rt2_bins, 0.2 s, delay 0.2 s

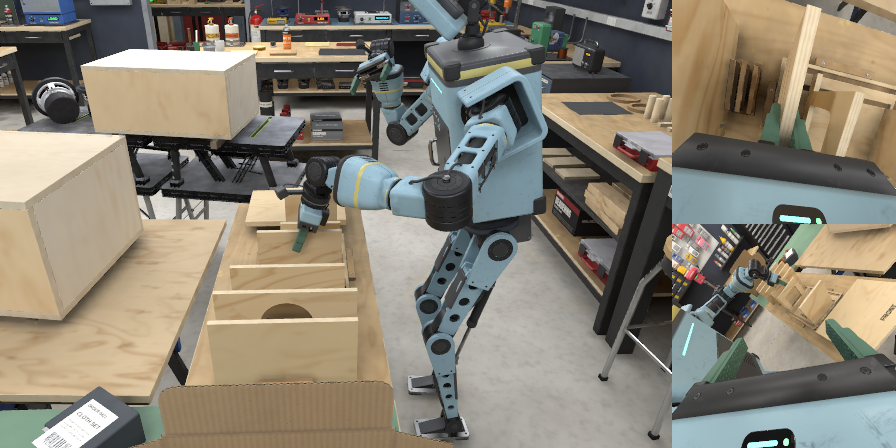R 293 -243 1215, 28 88 -38, 78 -44 -45, 110. L 493 352 956, 34 1 -94, 4 -100 0, 12. Base. Camera 399 1465 1606, 0 -88 -47, -100 0 0

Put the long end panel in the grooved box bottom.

0 128 128 128 128 128 128 0 128 128 124 128 128 128 255 128 128 128
